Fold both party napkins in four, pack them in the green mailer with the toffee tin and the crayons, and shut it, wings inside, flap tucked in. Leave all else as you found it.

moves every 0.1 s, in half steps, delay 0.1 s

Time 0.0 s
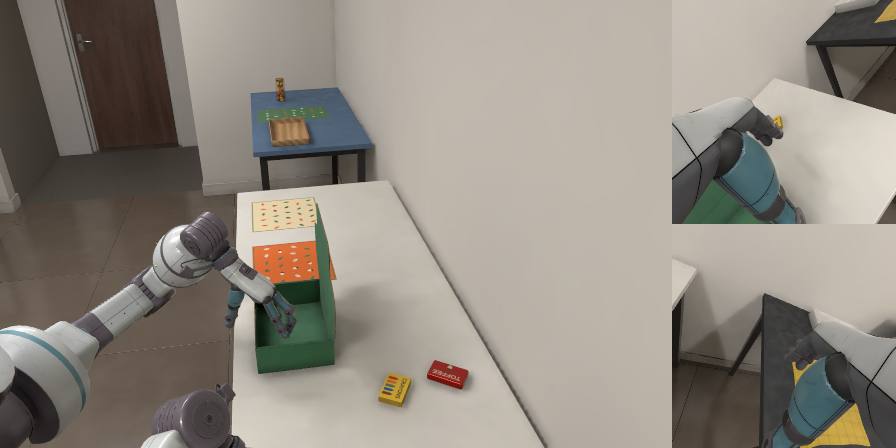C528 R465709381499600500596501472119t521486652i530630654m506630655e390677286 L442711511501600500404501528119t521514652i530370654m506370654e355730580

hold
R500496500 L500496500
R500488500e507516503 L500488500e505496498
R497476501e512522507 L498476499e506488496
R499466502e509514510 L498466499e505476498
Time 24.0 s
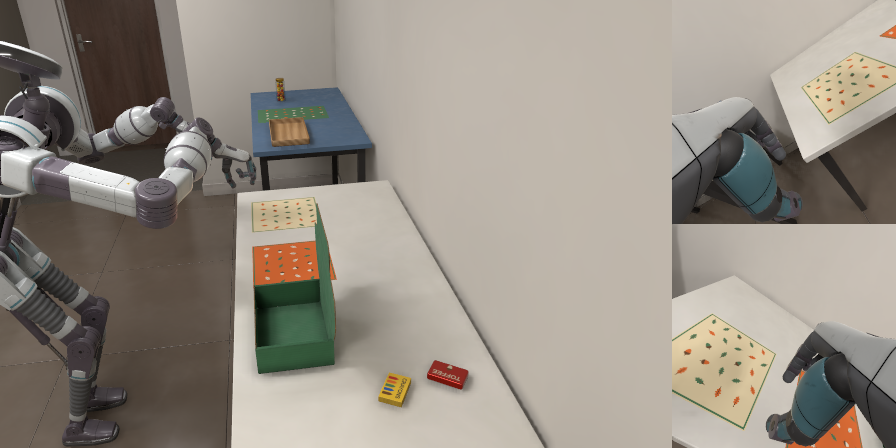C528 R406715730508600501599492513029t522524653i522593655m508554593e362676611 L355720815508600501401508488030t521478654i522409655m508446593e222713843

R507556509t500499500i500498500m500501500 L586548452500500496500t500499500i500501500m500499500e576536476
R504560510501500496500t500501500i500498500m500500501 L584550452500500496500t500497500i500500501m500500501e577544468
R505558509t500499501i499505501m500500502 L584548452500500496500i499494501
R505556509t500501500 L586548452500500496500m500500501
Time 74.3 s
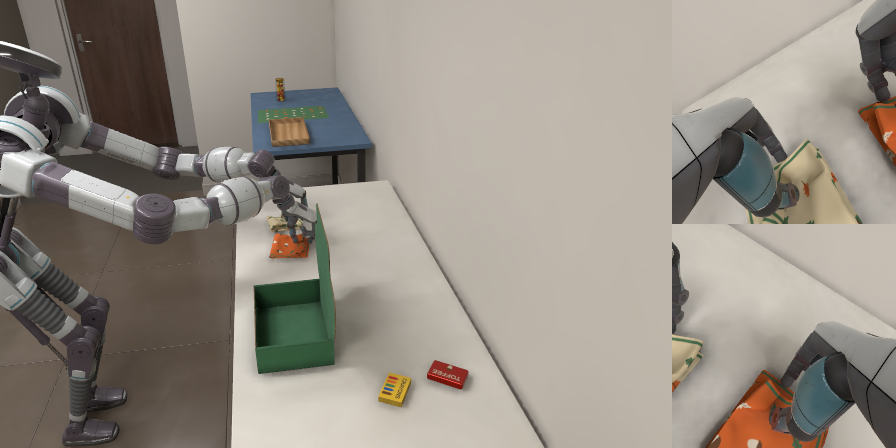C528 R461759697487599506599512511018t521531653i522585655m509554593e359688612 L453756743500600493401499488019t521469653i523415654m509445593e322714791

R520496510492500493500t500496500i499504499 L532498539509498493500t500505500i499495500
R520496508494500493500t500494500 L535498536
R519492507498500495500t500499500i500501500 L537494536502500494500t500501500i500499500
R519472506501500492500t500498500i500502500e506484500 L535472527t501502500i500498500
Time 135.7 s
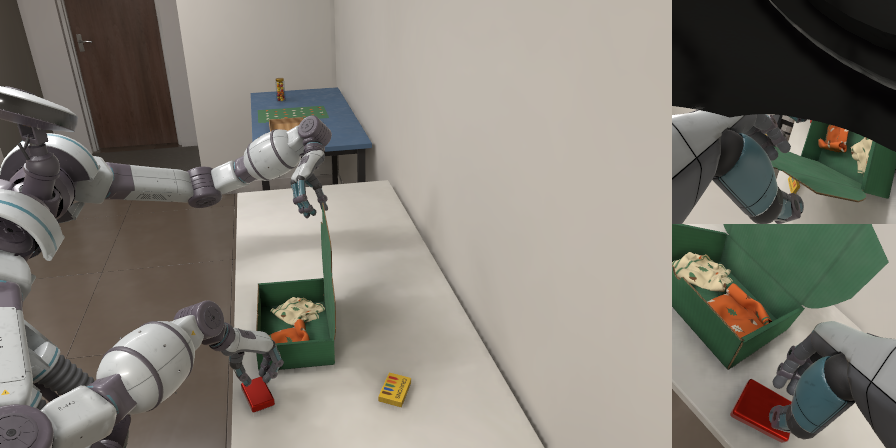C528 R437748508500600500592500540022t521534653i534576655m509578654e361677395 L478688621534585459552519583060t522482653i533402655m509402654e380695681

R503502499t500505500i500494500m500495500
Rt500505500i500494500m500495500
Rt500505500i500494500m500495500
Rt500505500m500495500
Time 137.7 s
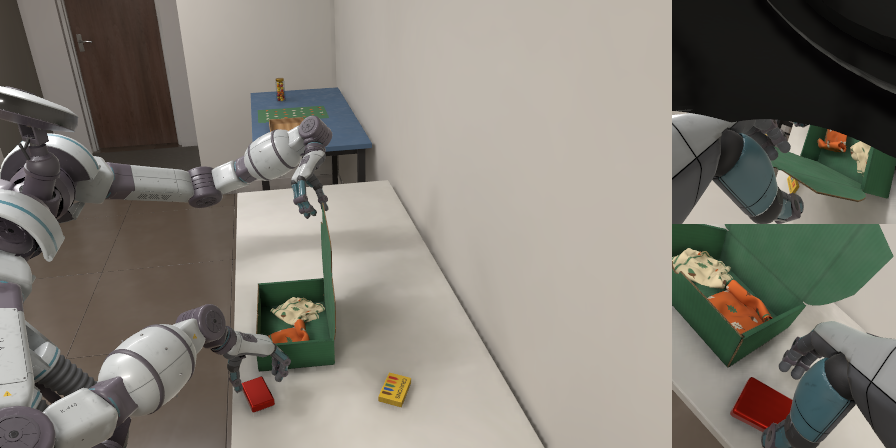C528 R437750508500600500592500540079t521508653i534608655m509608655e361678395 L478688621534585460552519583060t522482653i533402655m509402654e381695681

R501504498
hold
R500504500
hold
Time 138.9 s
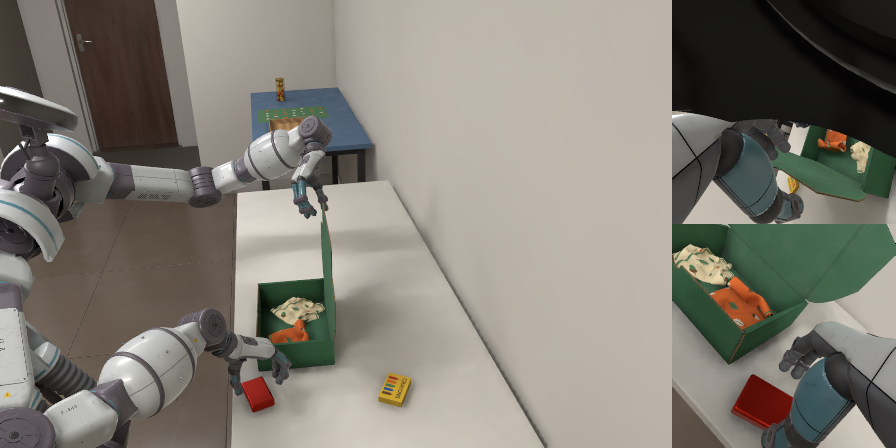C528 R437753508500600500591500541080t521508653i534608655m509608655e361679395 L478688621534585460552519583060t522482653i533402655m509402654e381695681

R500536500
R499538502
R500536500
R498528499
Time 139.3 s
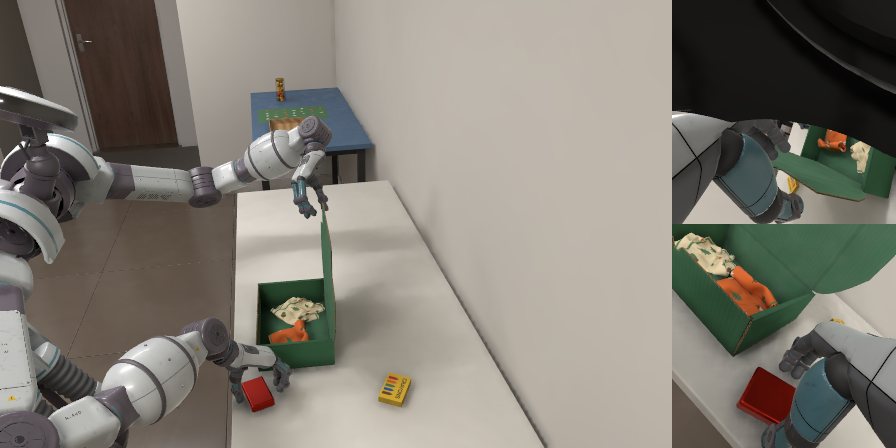C528 R437760508500600500591500541080t521508653i534608655m509608655e361682396 L478689621534585460552519583060t522482653i533402655m509402654e381695681

hold
R499520497
R499520497
hold
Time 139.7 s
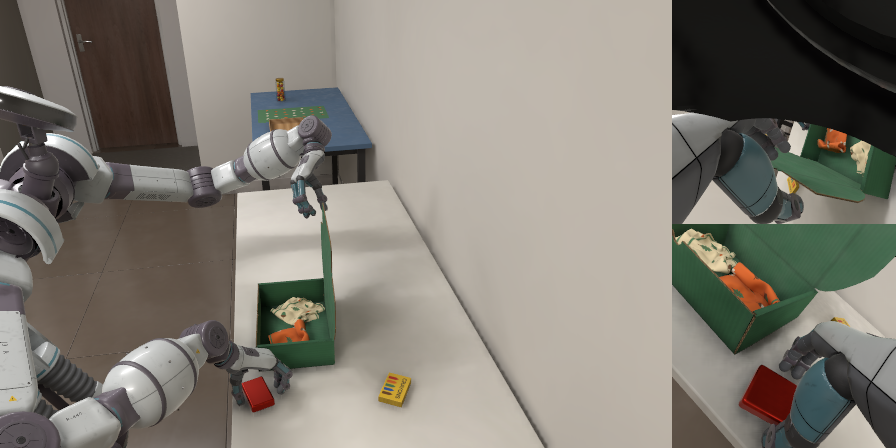C528 R437761508500600500591500541080t521508653i534609655m509608654e361683396 L477688621534585460552519583060t522482653i533402655m509402654e380695681

R497514497
R497504497t500501500
R499500497t500505500i500496500m500496501
Rt500506500i500495500
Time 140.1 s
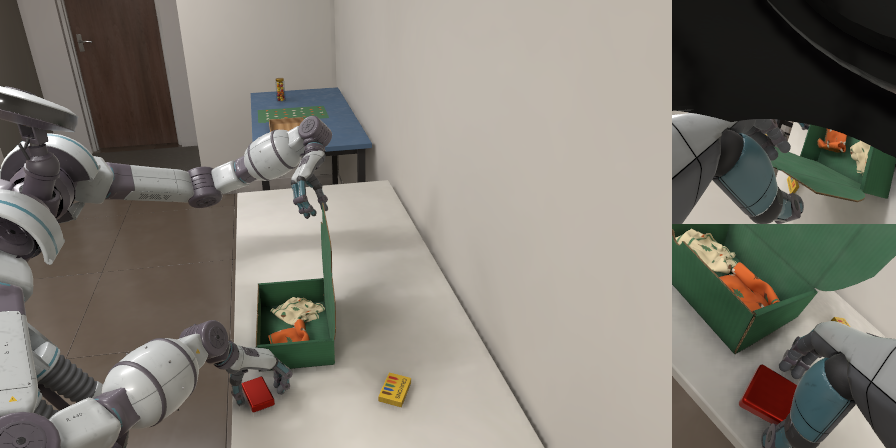C528 R437761508500600500591500541080t521508653i534609655m509609654e361683396 L478689621534585460552519583060t522482653i533402655m509402654e381695681

R498500499m500495500
R498500499t500504500i500495500m500495500
Rt500504500i500495500m500495500
Ri500495500m500495500
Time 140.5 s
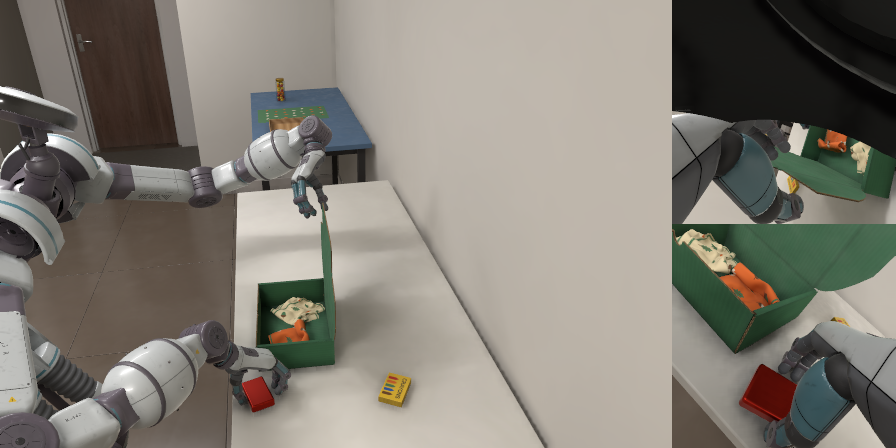C528 R437761508500600500591500541070t521513653i534603655m509604655e361683396 L478688621534585460552519583060t522482653i533402655m509402654e381695681

Rt500504500i500495500m500495500
Rt500504500i500495500m500495500
Rt500504500i500495500m500495500
Rt500504500i500495500m500495500
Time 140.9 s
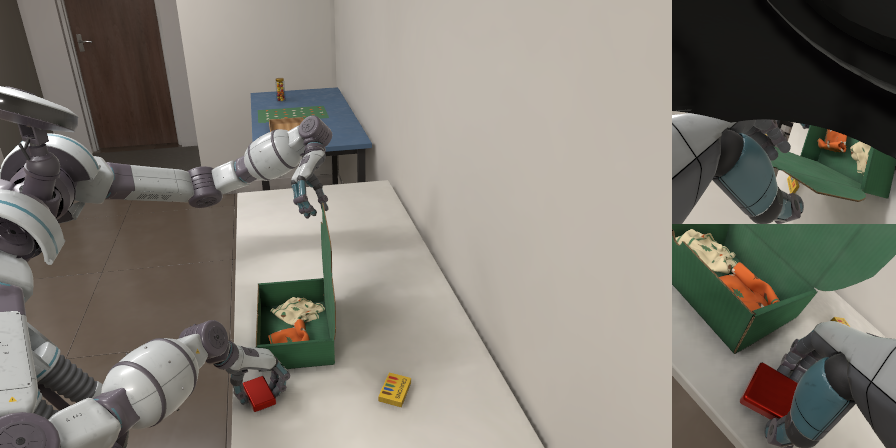C528 R437761508500600500591500541059t521517653i534596655m509597655e361683396 L478688621534585460552519583060t522482653i533402655m509402654e381695681

Rt500500499i500499500m500499500
Rt500506499i499497499m500498499
Rt501513498i499495499m500495498
Rt501518498i499493499m500493498
R500486500
R500462500t501517498i500491499m499492498
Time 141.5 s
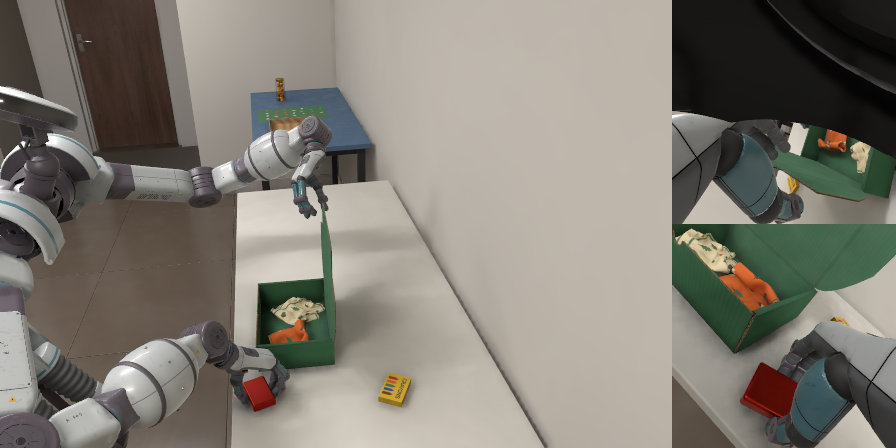C528 R437761508500600500591500541055t521519653i533595654m509595654e361683396 L478688621534585460552519583060t522482653i533402655m509402654e381695681

R500444500e502472494
R500440500
R499452502i499491499
R500478500
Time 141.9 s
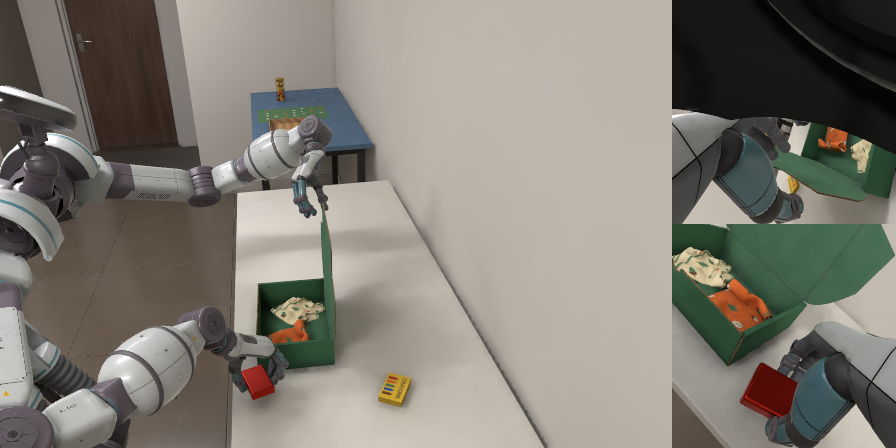C528 R437751508500600500591500541055t521519653i534594654m509595654e361678395 L478688621534585460552519583060t522482653i533402655m509402654e380694680

hold
R500500500
hold
hold
hold
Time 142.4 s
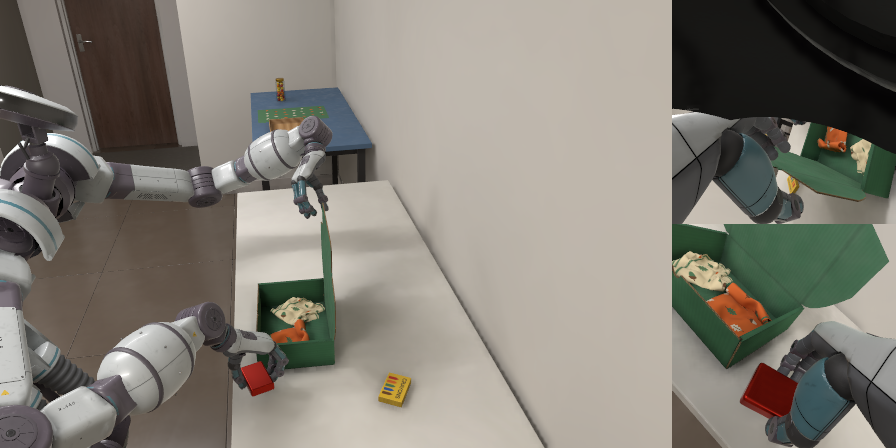C528 R437748508500600500591500541055t521519653i534594655m509595654e361677395 L478689621533585460552519583060t522482653i533402655m509402654e380695680

hold
hold
R513456516500508500500
R527418535499518502500
R535412563499522502500e583520550
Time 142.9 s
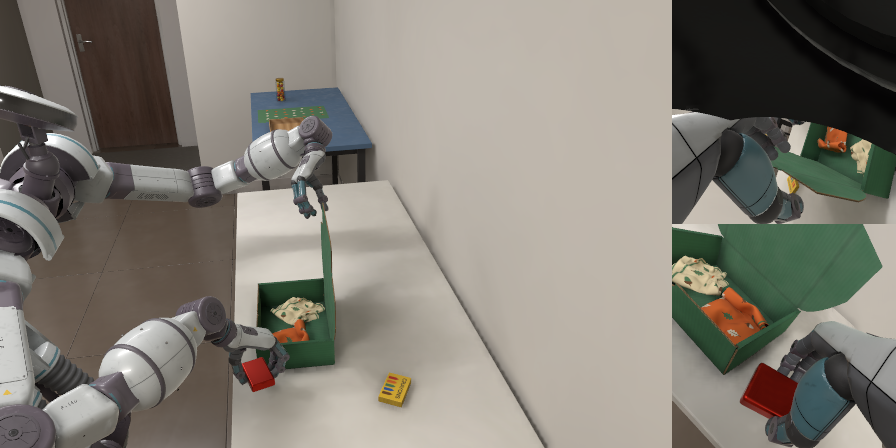C528 R439743510500600500593500537055t521519653i534594655m509595654e362677395 L478688621534585460552519583060t522482653i533402655m509402654e380695680

R537436586499524502500e602534573
R535458602499522502500e611546594
R532476610499520502500e609550606
R526496614499520504500e604552617
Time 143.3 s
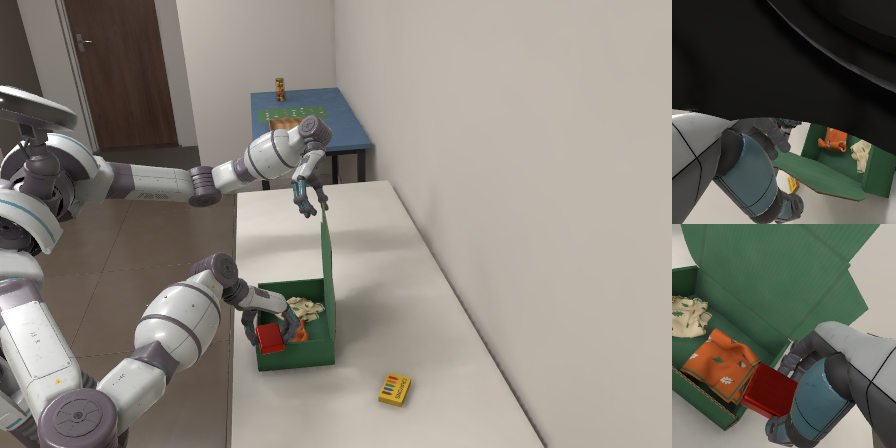C528 R446731527498600500598502522055t521519653i534594655m509595654e381684409 L478688621534585460552519583060t522482653i533402655m509402654e380694681

R526504614497518501500e593546619
R520522601498516499500e570542605
R516540579500512500500
R508560544500506500500
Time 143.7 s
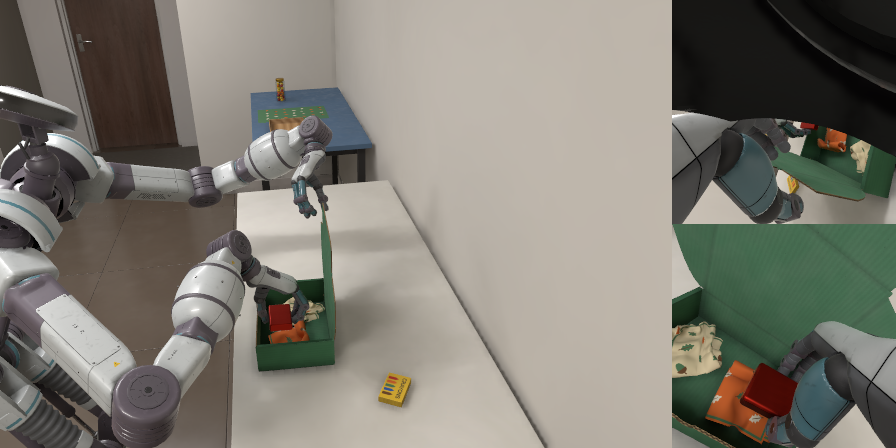C528 R451733549496600500600504509055t521519653i534594655m509595654e400693432 L478689621533585460552519583060t522482653i533402655m509402654e381694680

R503572514
R503574499501500498500
R510566497501500496500e484522496
R522542500500500494500
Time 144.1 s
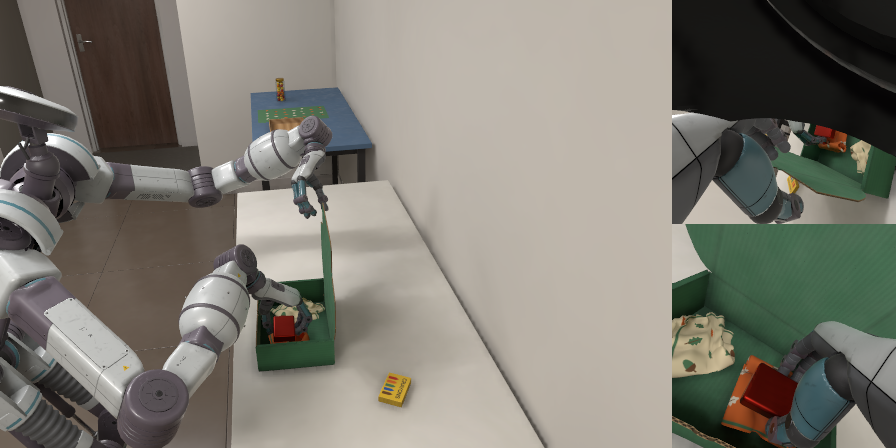C528 R452746553496600499600504508055t521519653i534594655m509595654e400701439 L478688621533585460552519583060t522482653i533402655m509402654e381695681

R532520502499500491500
R535508503502500490500
R533508503502500490500
R530512501501500492500
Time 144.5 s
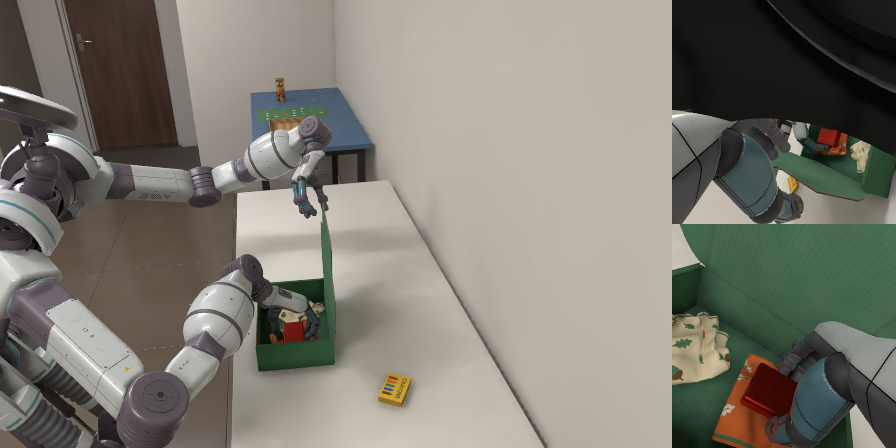C528 R459753553502600500600498507055t521519653i534594655m509595654e399703439 L478689621534585460552519583060t522482653i533402655m509402654e381695681

R523518501501500492500
R515522500
R506522500e497504501
R502514501
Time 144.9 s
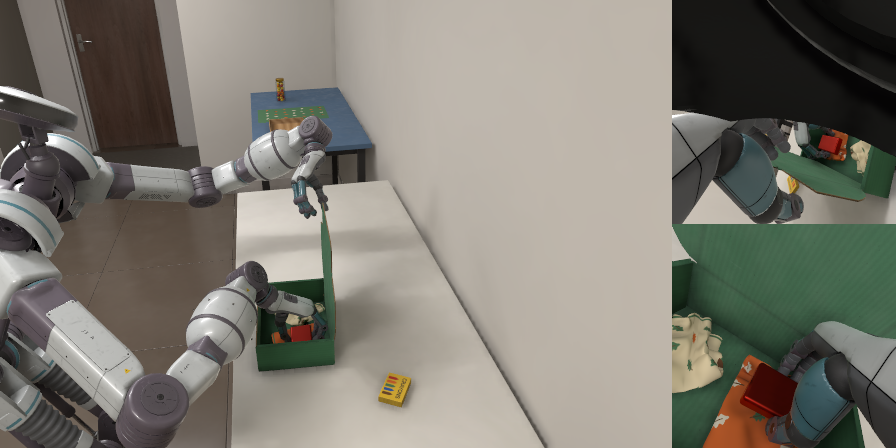C528 R463757553506600500600494507055t521519653i534594655m509595654e398705440 L478689621533585460552519583060t522482653i533402655m509402654e381695681

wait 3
R500500500
hold
hold
R500502500t501515499i499492499m500492499
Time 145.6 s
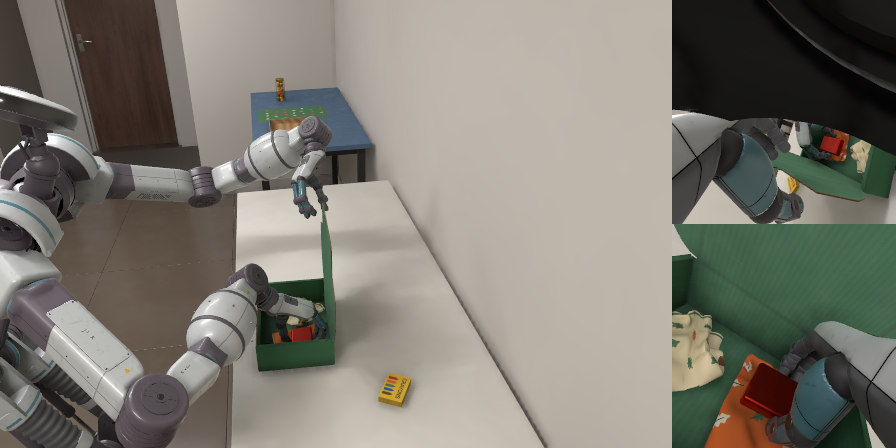C528 R463758554507600501600493507055t521519653i534594655m509595654e398705440 L478689621533585460552519583060t522482653i533402655m509402654e380695681

R500504500t501513499i500493499m500494499
Rt501506500i500499500m500499500
Rt500498500i500506500m500505500
Rt500495500i500508500m500507500
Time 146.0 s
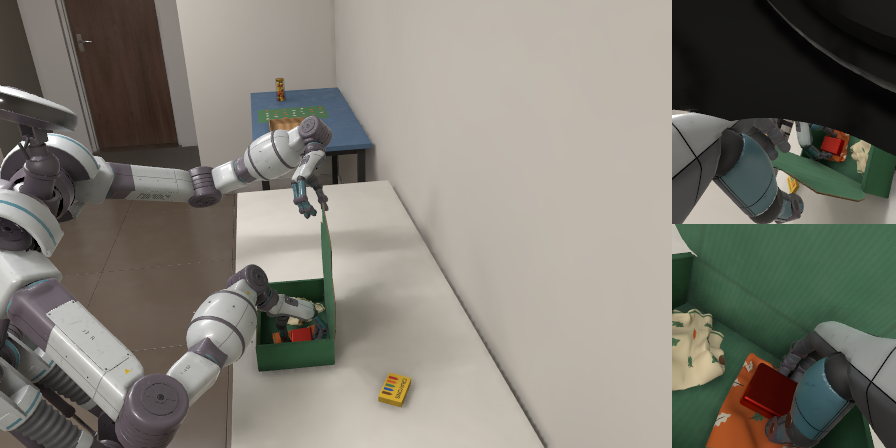C528 R463759554506600501600493507055t521519653i534594655m509595654e398706440 L478689621533585460552519583060t522482653i533402655m509402654e380695681

Rt500494500i500507500m500507500
Rt500496500
Ri500501500m500501500
hold
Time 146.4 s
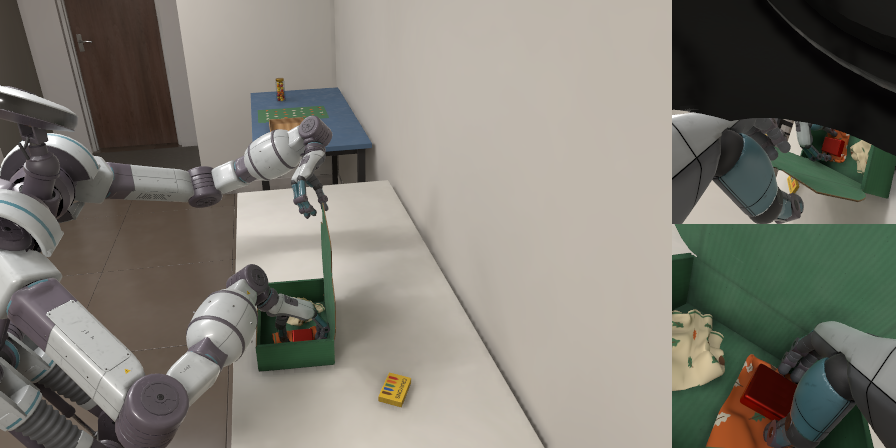C528 R463758554507600501600493507069t521514653i534603655m509603654e398706440 L478688621534585460552519583060t522482653i533402655m509402654e380695681

R498476499
R494434500
R491400501e521460496
R489390500e524452494
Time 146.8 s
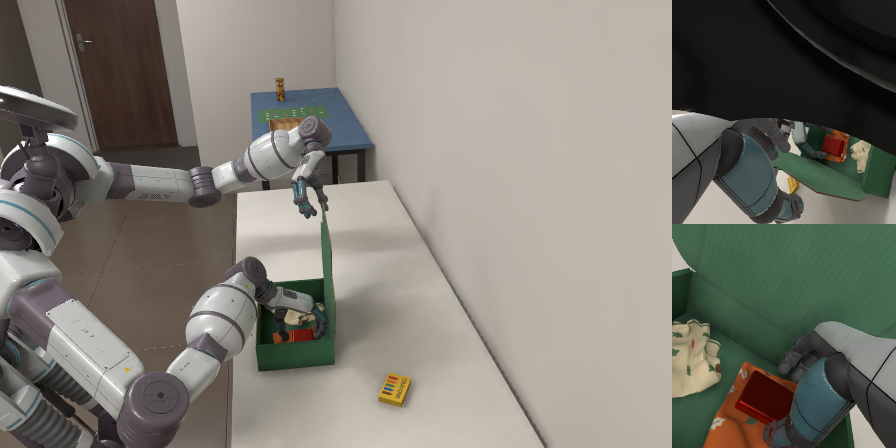C528 R463750554507600501599493507069t521513653i534602655m509602654e399704440 L478689621533585460552519583060t522482653i533402655m509402654e381695681

R487406478498494499500t500497500i500503500m500504500e507452471
R485438440497482501500t500493500i500507500m500507500e474452429
R484470405499472504500t500490500i500510500m500510500e442450393
R485492386499466504500t500489500i500511500m500511500e418446377
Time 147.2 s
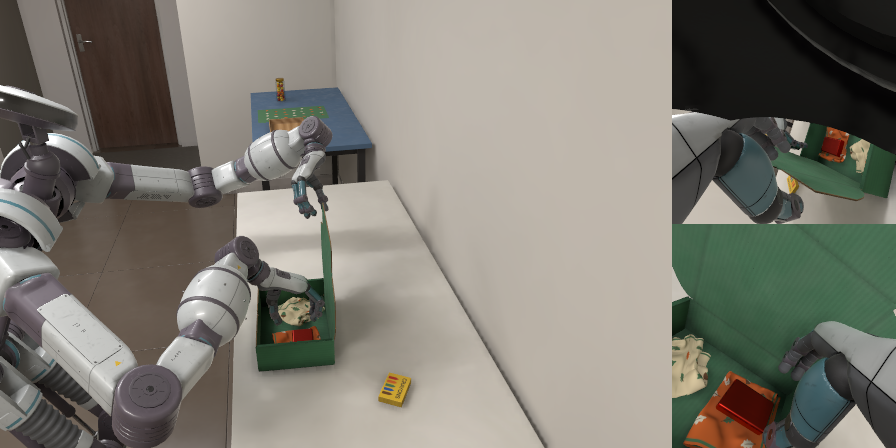C528 R460734549507600500599493513074t521511653i534605655m509605654e400694433 L478689622533585459552519583060t522482653i533402655m509402654e380695681

R490508380499462504500t500489500i500511500m500511500e407442381
R498516381499458504500t500489500i500511500m500511500e402438390
R508520383500454504500t500491500i500508500m500509500e408438407
R520522385500452504500e421442428
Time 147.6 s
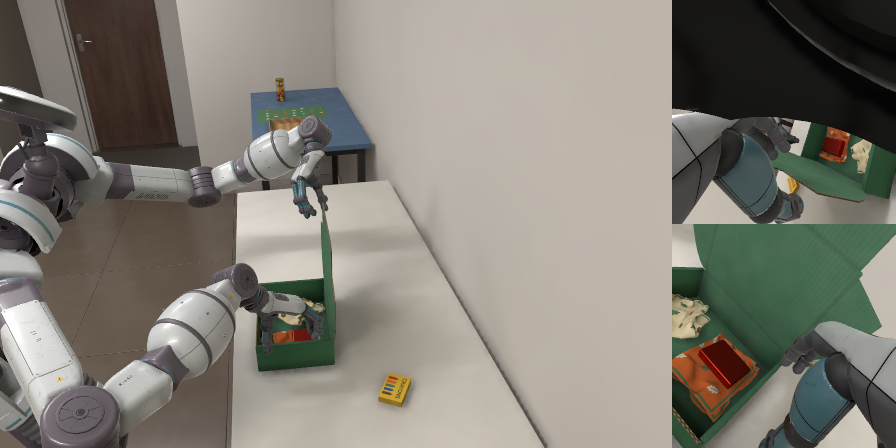C528 R458735522505600500590496543105t521495653i534622655m509621655e382682409 L478688621534585460552519583060t522482653i533402655m509402654e380695680

R531522394500452504500m500502500
R544518410499454502500e474462474
R555520427499454502500e500476494
R570518444499454504500
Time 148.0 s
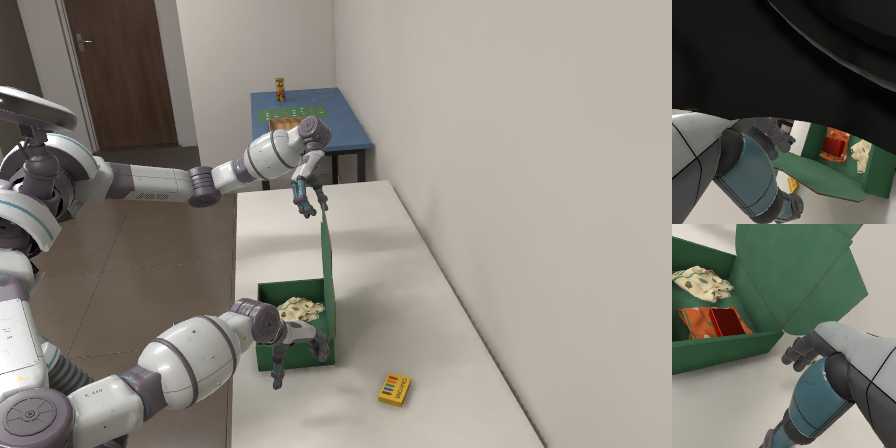C528 R463738504503600500573498568112t521492653i534624655m509624655e370672398 L478688621534585460552519583060t522482653i533402655m509402654e380695681

R585514461499456504500
R600512482499462504500
R613510498499470502500
R616508512498482499500e589522579
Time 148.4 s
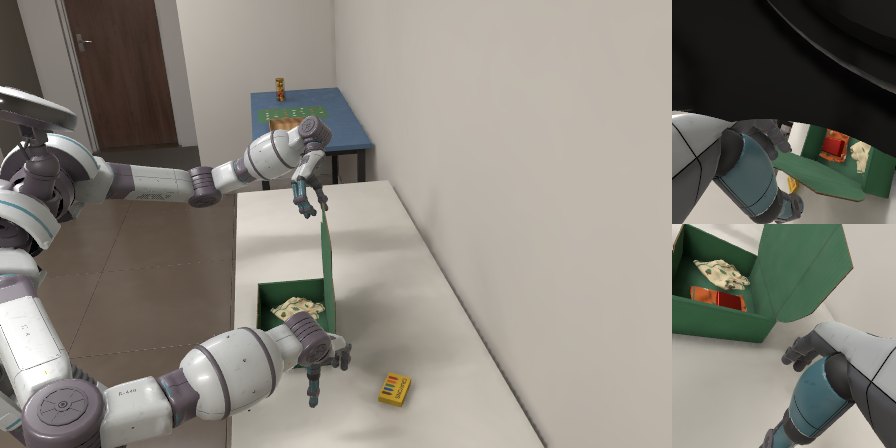C528 R480742495500600501548499588112t521492653i534624655m509624655e380674405 L478688621534585460552519583060t522482653i533402655m509402654e381695681

R615504520498494499500e585514583
R614502526e583510589
R613502530e583506595
R611504534
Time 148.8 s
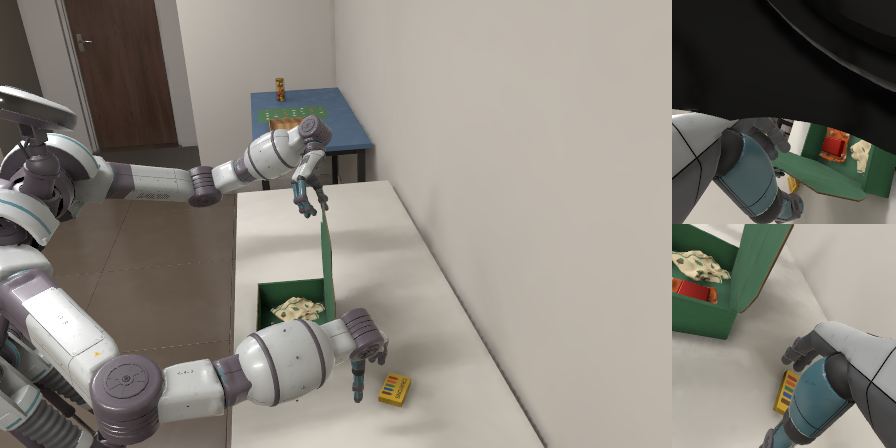C528 R508743499499600501541499591112t521492653i534624655m509624655e398678423 L478688621534585460552519583060t522482653i533402655m509402654e381694681

R599500533
R558500521
hold
hold
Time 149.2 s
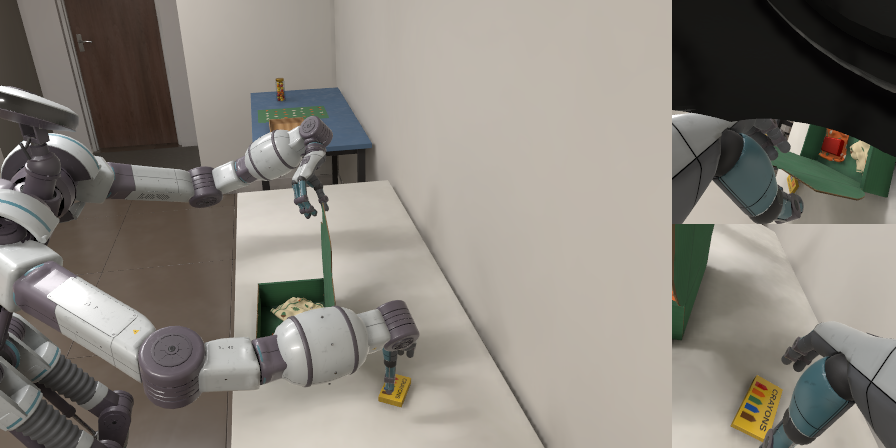C528 R524743505499600501541500591112t521492653i534624655m509624655e412679442 L478689621533585460552519583060t522482653i533402655m509402654e381695681

hold
hold
hold
R505502504
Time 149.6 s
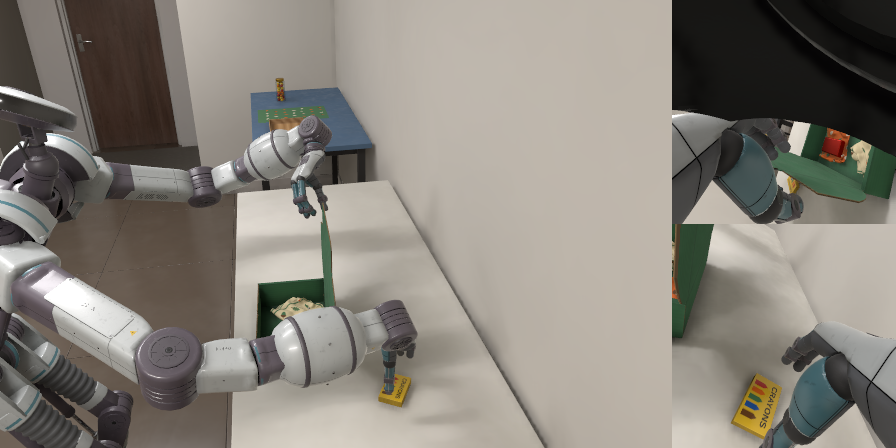C528 R524743504500600500541500591112t521492653i534624655m509624655e412679441 L478688621534585460552519583060t522482653i533402655m509402654e381695680

R504502501
hold
hold
R500500500
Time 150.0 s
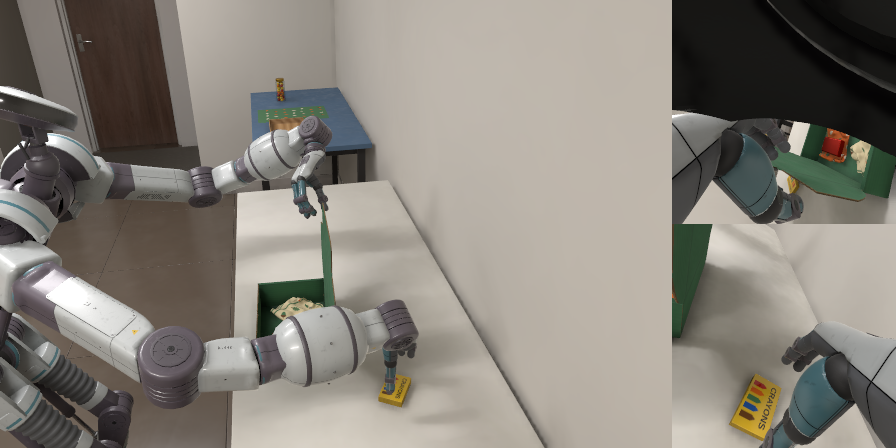C528 R524743504500600500541500591112t521492653i534624655m509624655e412679442 L478689621533585460552519583060t522482653i533402655m509402654e381695681

hold
R499522508500498500500t500501500
R494550519t500505501i500498500m500498500
R494564519500498500500t500501500i500499500m500499500
R498556510t500502500i500499500m500498500e501520513
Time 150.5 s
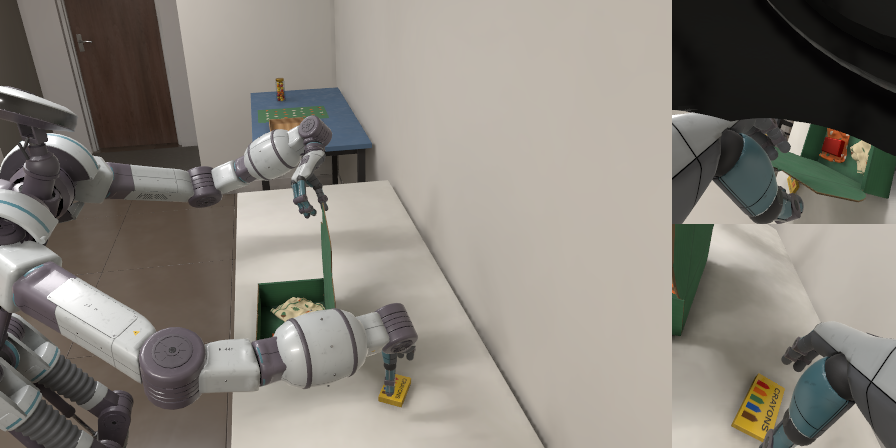C528 R524748506500600500541500591110t521493654i534623655m509624655e412682444 L478688621534585460552519583060t522482653i533402655m509402654e381695681

R499546504t500498500i500501500m500501500
R497546501m500501500
R498534499m500501500
hold
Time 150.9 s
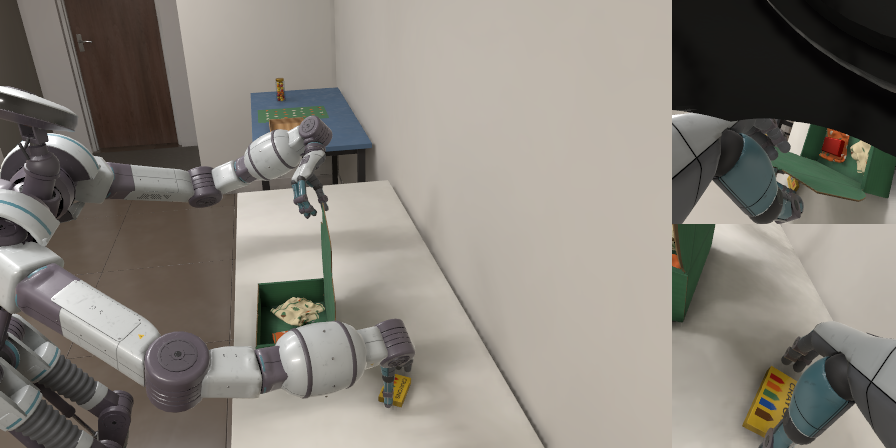C528 R523759508500600500540500592110t521493654i534623655m509623655e412686446 L478688621534585460552519583060t522482653i533402655m509402654e381695681

hold
R500500500
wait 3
R499498497
hold
